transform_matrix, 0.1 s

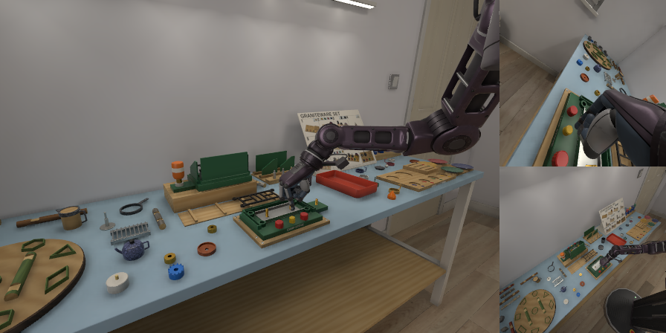R 412 -146 68, 0 -1 -100, 65 76 0, 0, tips 18 37 67, 15 40 104, 5 37 63, -8 34 56, -19 32 50. Base. Camera 175 391 355, 55 -79 -29, -82 -57 -1
matrix: -0.756 0.654 0.004 0.412 0.654 0.756 -0.007 -0.146 -0.007 -0.002 -1.000 0.068; gripper: 0.000; thumb: 0.018 0.037 0.067; index: 0.015 0.040 0.104; middle: 0.005 0.037 0.063; ring: -0.008 0.034 0.056; little: -0.019 0.032 0.050
base: 0.000 0.000 0.000

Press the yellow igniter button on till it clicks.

matrix: -0.757 0.654 0.004 0.412 0.654 0.757 -0.004 -0.145 -0.006 -0.001 -1.000 0.068; index: 0.014 0.041 0.105; little: -0.019 0.033 0.051
